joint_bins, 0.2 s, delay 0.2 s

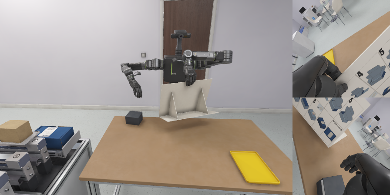R joints 119 105 -118 124 100 -55 -24, 333 -370 221, 7 5 -100, 76 64 9, 78, tips 14 0 125, 20 93 125, 4 93 125, -12 94 122, -27 91 108. L joints 110 23 -88 108 75 -96 92, 445 31 357, -3 0 -100, -99 -16 3, 0, tips 16 -40 123, 20 -52 126, 5 -50 125, -12 -48 122, -27 -50 108. Torso joints 347. Base. Camera 1632 -157 727, -92 -10 -37, -10 100 -3

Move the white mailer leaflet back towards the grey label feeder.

128 128 128 128 128 128 128 209 128 128 128 128 128 128 128 128 128 128 128 128 128 128 128 123 110 129 119 122 137 116 1 128 128 128 128 128 129 128 128 128 128 128 128 128 128 128 128 128 128 128
